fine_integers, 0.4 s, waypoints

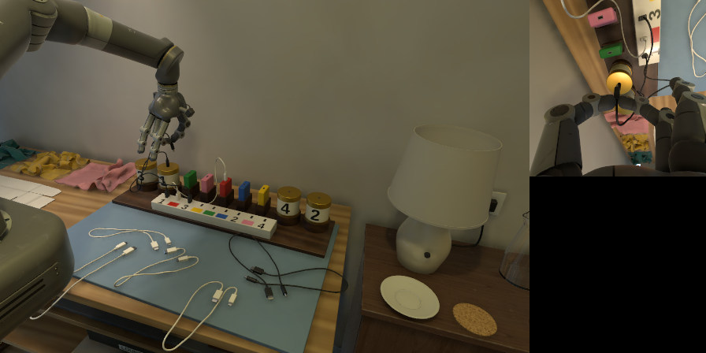R 781 223 232, 12 13 -98, -96 27 -8, 3, tips 0 -15 159, 30 95 177, 0 10 161, -30 94 176. Base. Camera -74 -423 627, 84 30 -45, 35 -93 4
78132,22302,23216,-18008,23536,504,264,0,-1547,15923,3034,9458,17677,0,1047,16112,-3034,9409,17647,0,0,0

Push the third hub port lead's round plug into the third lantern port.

78582,28432,23121,-14462,25604,804,0,0,-546,15323,3034,9396,17628,0,-552,15111,-3034,9476,17599,4,0,1
